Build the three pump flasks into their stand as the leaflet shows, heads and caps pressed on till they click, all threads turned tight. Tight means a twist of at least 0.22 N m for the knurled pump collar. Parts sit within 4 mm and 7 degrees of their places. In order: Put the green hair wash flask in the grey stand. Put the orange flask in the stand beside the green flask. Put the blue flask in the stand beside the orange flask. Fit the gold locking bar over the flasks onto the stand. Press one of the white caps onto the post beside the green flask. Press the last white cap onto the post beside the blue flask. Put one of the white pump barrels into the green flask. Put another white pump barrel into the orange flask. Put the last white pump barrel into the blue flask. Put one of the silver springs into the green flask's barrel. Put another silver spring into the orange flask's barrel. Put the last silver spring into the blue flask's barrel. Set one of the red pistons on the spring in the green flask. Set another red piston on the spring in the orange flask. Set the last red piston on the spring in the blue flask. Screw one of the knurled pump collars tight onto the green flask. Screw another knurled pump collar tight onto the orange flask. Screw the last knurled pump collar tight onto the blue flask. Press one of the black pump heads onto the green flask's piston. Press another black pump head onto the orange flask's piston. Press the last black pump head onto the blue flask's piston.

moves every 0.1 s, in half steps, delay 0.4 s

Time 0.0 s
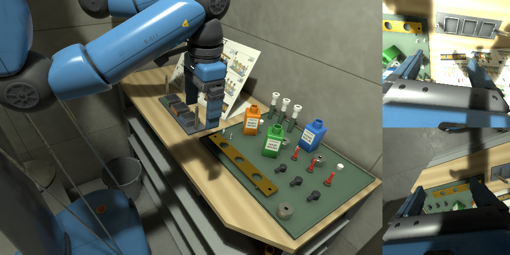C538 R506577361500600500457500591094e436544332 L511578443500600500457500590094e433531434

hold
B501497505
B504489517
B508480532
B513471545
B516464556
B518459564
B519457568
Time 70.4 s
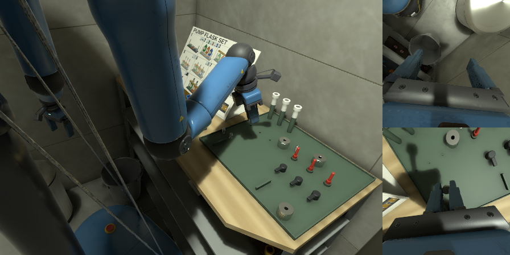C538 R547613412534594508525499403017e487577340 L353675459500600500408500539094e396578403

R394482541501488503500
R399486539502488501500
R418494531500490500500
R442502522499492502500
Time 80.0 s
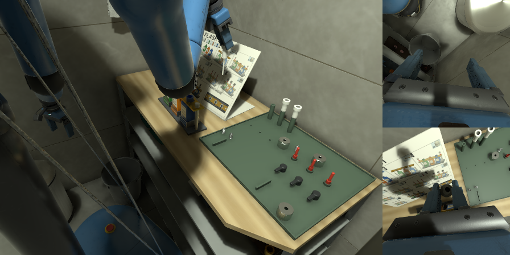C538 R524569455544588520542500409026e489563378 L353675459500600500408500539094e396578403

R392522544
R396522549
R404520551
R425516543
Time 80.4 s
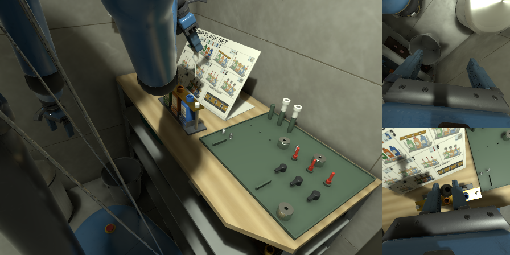C538 R499574463544588520542499409026e478562381 L353675459500600500408500539094e396578403

R449510529
R475504516
hold
hold
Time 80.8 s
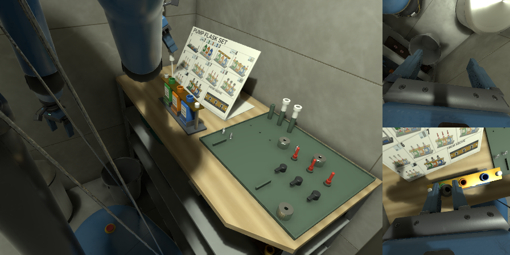C538 R479579473544588520542499409026e468555388 L353675459500600500408500539094e396578403

hold
R513504505
R526510510499500502500
R530516512
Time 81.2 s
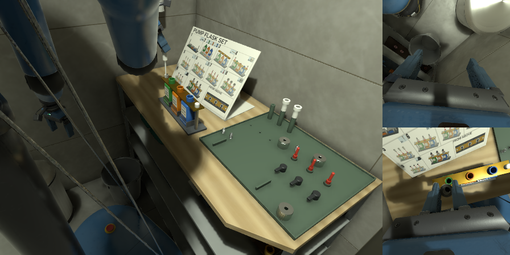C538 R475580475543588520542500409026e467554389 L353675459500600500408500539094e396578403

R525522509
R513530505
R504538500
R500542500
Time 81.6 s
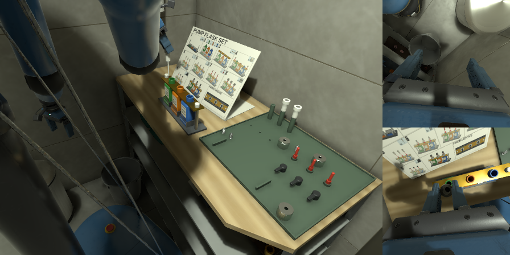C538 R480582477543588520542500409026e469553390 L353675459500600500408500539094e396578403

R498544499
R499546497
R501544498
R500532500
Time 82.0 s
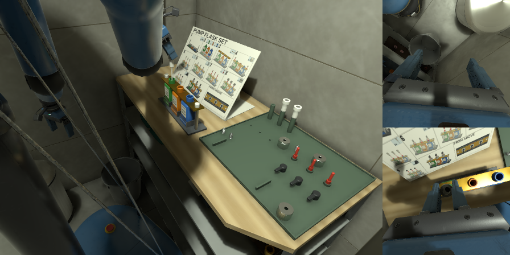C538 R482590478543588520542500409026e470555389 L353675459500600500408500539094e396578403

R500520500
R500516500
R500518500
R500526500
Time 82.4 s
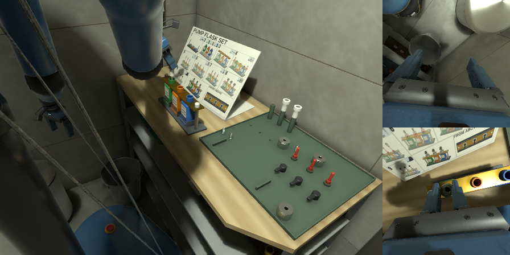C538 R482599477543588520542500409026e470556388 L353675459500600500408500539094e396578403

R498534499
R498534499
R500528500
R500514500
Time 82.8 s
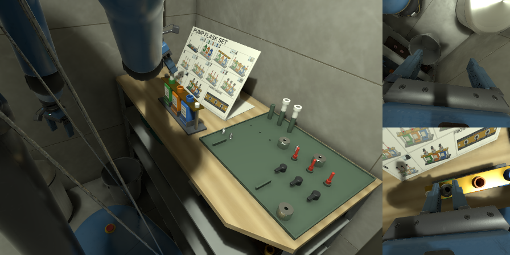C538 R482604478543588520542500409026e471556387 L353675459500600500408500539094e396578403

R500504500
hold
hold
R500502500499500502511
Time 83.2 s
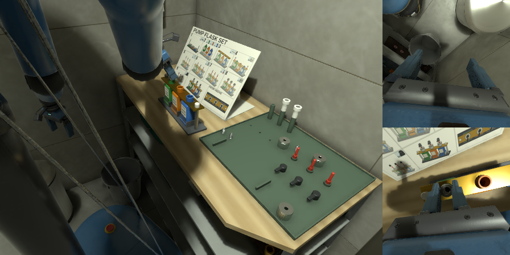C538 R482610478543588520542500409026e470556387 L353675459500600500408500539094e396578403

hold
hold
hold
hold
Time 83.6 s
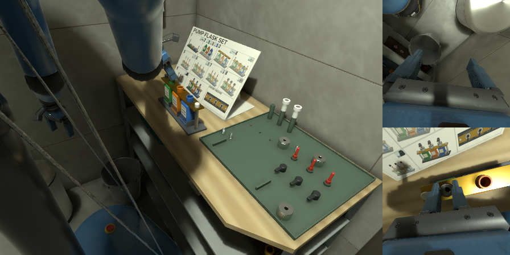C538 R482610478543588520542500409026e471556387 L353675459500600500408500539094e396578403

hold
R501484498
R502462497
R517446487500500500504
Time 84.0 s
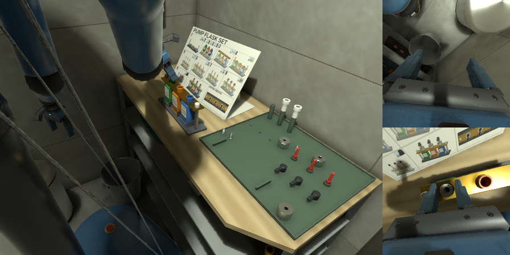C538 R482610478542588520542500409037e471556387 L353675459500600500408500539094e396578403

R543442469
R571450453
R592464439
R603476436501500498500
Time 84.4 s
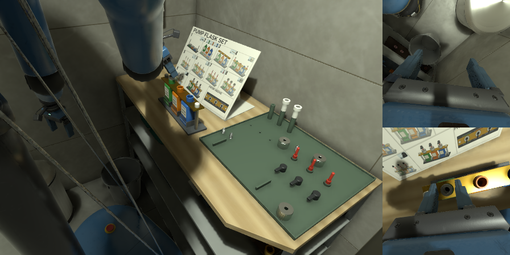C538 R483603476542588520543500409037e471557386 L353675459500600500408500539094e396578403

R609484438
R610488443
R610490448
R613490451
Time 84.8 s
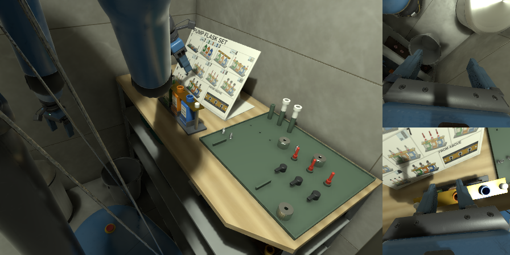C538 R502594464542588521543501410041e479565376 L353675459500600500408500539094e396578403

R614490457
R616492462
R616492467
R600492474
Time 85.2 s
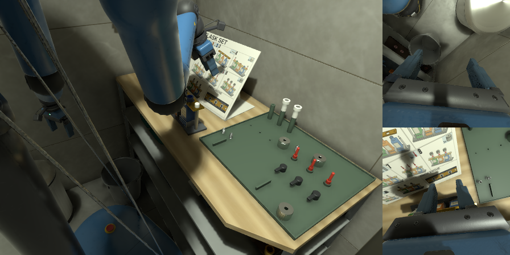C538 R526592453542588521543501410041e488569367 L353675459500600500408500539094e396578403

R574494482499500497500
R557502489
R554514489
R568528490
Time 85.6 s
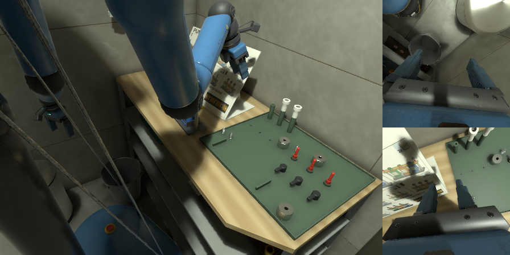C538 R551590445542588520543500410041e497569366 L353675459500600500408500539094e396578403

R588540490
R601548488
R604550490
R593544495
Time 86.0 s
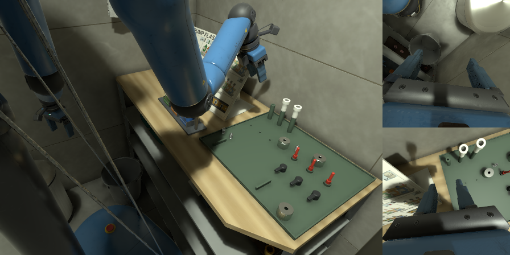C538 R565593443543588520543500410041e502568366 L353675459500600500408500539094e396578403

R570530498
R542518499
hold
R500500500501500498500
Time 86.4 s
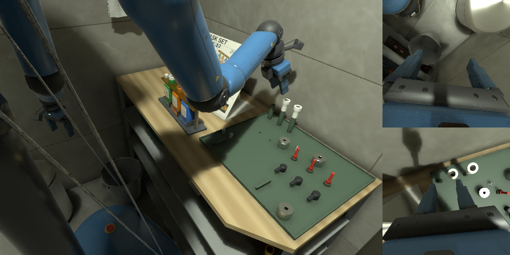C538 R587604441543588520543500410041e512563368 L353675459500600500408500539094e396578403

hold
hold
R500512500
R502526501
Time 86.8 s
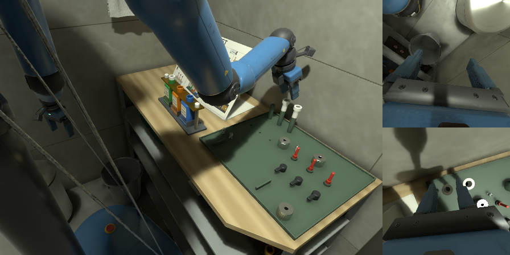C538 R592606441543588520543500410041e515562369 L353675459500600500408500539094e396578403

R500530500
R500526500
R498518499
R500508500
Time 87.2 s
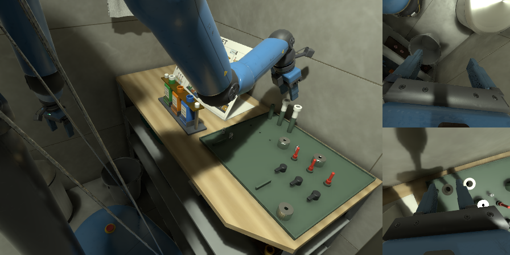C538 R592609441543588520543500410041e515562369 L353675459500600500408500539094e396578403

R500504500
hold
hold
R500498500500500500474
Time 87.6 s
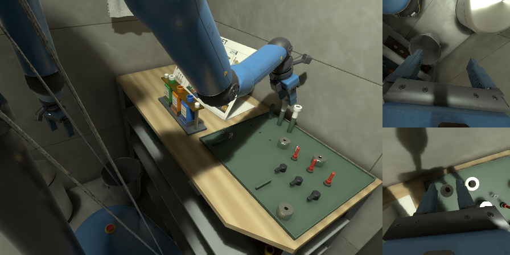C538 R592613441543588520543500410041e515562369 L353675459500600500408500539094e396578403

hold
R500500500
hold
hold
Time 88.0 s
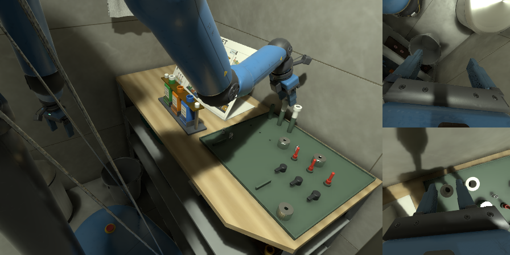C538 R592614441543588520543500410041e515562369 L353675459500600500408500539094e396578403

hold
hold
hold
hold
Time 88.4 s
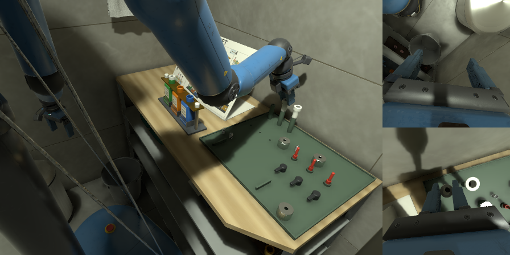C538 R592614441543588520543500410026e515562369 L353675459500600500408500539094e396578403

hold
R498474499
R498444499
R500418500
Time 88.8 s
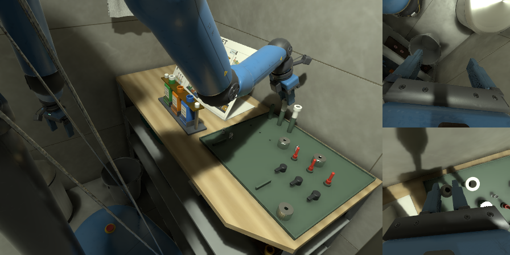C538 R592614441543588520543500410026e515562369 L353675459500600500408500539094e396578403

R496402500
R475408504500498500500
R447422509500496500500
R417440513500494500500
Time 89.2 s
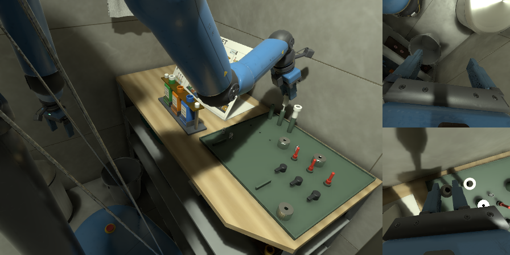C538 R592603441544588521543500410026e515561369 L353675459500600500408500539094e396578403

R393454515499494502500
R383460516499492502500
R380462517499492502500
R380468517500492500500
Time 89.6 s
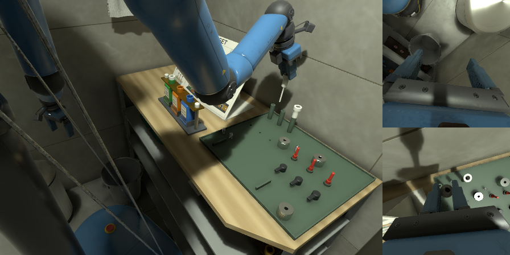C538 R581585443543587522546500411026e511563370 L353675459500600500408500539094e396578403

R379476519500490500500
R377488518499492502500
R376498517499492502500
R375502518499490502500
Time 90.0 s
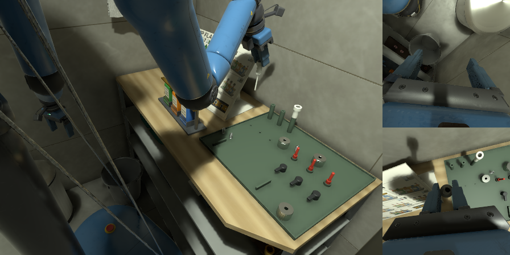C538 R555577446542587525551500414026e500566370 L353675459500600500408500539094e396578403

R375502518500490500500
R375502518500492500500
R376502519499492502500
R380504517499490502500
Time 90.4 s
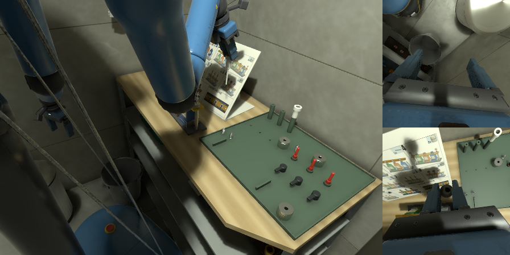C538 R528575450540588527557500418026e490568369 L353675459500600500408500539094e396578403

R387506516500490500500
R412516512500494500500
R442522509501496503500
R475516504
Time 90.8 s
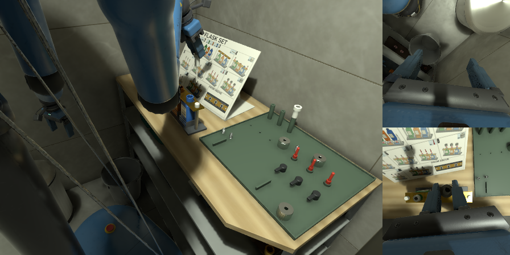C538 R500576454538588530562500422026e480568370 L353675459500600500408500539094e396578403

hold
R500500500500500500500
hold
R502500501
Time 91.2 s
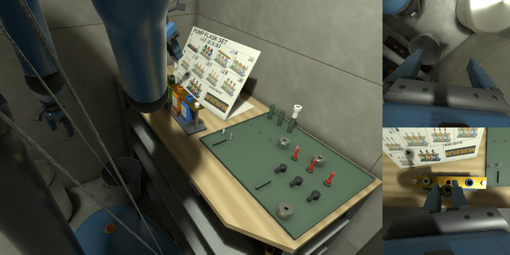C538 R486579456537588531565500424026e475568369 L353675459500600500408500539094e396578403

R511506509
R522512517499500502500
R522516517
R517522514499500502500
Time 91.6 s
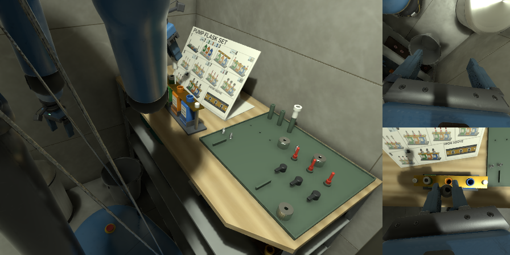C538 R486580456537588531565500424026e475568369 L353675459500600500408500539094e396578403

R509532508
R502538501
R499542497
R500544500500500500500
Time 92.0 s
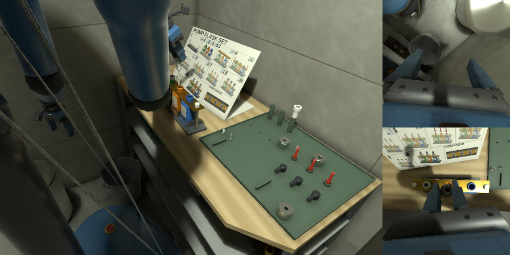C538 R491583460536588530565500424026e477568371 L353675459500600500408500539094e396578403

R500544500
R500542500
R500532500
R500520500
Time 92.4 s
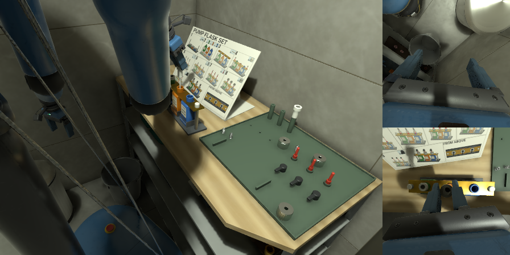C538 R491593460536588530565500424026e477569368 L353675459500600500408500539094e396578403

R501516498
R501518498
R500526500
R500534500
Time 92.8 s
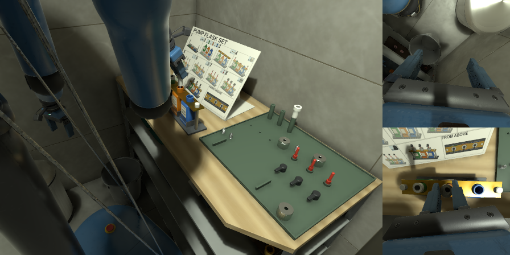C538 R491600460535589530565500424026e477570366 L353675459500600500408500539094e396578403

R500534500
R500526500
R498514499
hold
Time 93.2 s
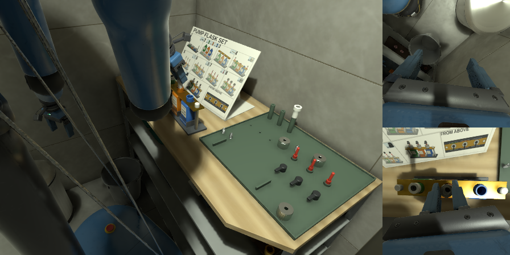C538 R491606460536589530564500424026e478571365 L353675459500600500408500539094e396578403

hold
hold
R500500500500500500511
hold
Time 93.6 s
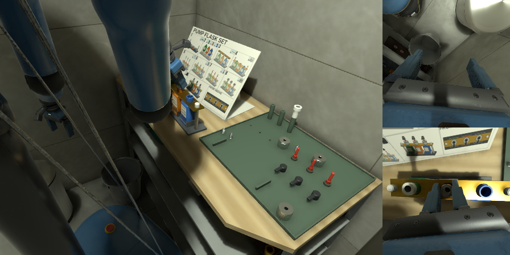C538 R491610460536588530565500424026e478571364 L353675459500600500408500539094e396578403

hold
hold
hold
hold
